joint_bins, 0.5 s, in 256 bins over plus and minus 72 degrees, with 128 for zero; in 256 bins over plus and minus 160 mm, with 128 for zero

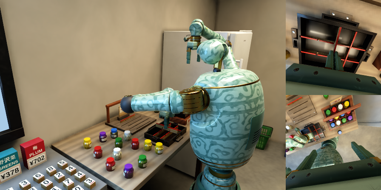R joints 148 40 -85 105 -100 145 -161, 332 -170 451, 0 0 -100, 0 -100 0, 110. L joints 87 26 -93 126 111 -110 -36, 344 66 60, 1 0 -100, 14 -99 0, 3. Torso joints 282. Base. Camera -373 994 642, 67 -67 -31, -70 -71 1

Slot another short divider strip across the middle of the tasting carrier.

128 128 128 128 128 128 128 255 122 128 126 126 120 130 125 0 128 128 128 128
